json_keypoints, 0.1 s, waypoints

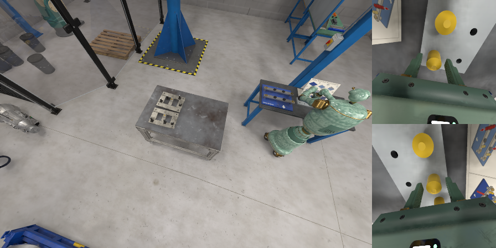R 552 -88 57, -1 0 -100, 100 0 -1, 52. L 554 61 57, -1 0 -100, -100 0 1, 52. Base. Camera -1218 1549 1613, 44 10 -89, 28 -96 3
{"right": {"points": [552.8, -88.2, 177.2, 516.0, -88.0, 57.4, 588.4, -88.0, 57.0]}, "left": {"points": [554.7, 60.5, 177.2, 517.6, 60.8, 57.5, 590.0, 60.7, 57.0]}, "base": [0.0, 0.0, 0.000]}

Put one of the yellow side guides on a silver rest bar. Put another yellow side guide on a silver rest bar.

{"right": {"points": [551.9, -88.5, 163.6, 515.6, -88.4, 43.7, 588.0, -88.3, 43.6]}, "left": {"points": [554.6, 61.3, 164.3, 517.9, 61.3, 44.5, 590.3, 61.2, 44.2]}, "base": [-0.1, -0.6, -0.001]}
